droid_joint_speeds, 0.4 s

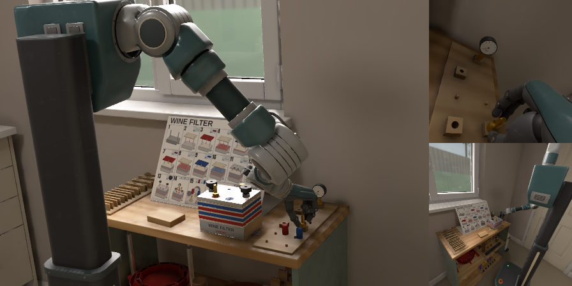R joints -1 43 -34 89 -16 -54 90, 459 -343 43, 14 -10 -98, 80 -57 18, 19, tips 15 30 125, 23 64 126, 7 64 126, -10 40 66, -22 39 59. Torso joints 876. Base. Camera -971 -699 701, 89 38 -27, 37 -93 -7

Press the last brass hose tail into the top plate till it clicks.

[0.00, 0.01, 0.00, -0.01, 0.01, 0.03, -0.01, 1.00, 0.000, 0.027, 0.002, 0.000, -0.026, 0.000, 0.000, -0.026, 0.000, 0.000, 0.000, 0.000, 0.000, 0.000, 0.000, 0.000, 0.000, 0.000, 0.000]
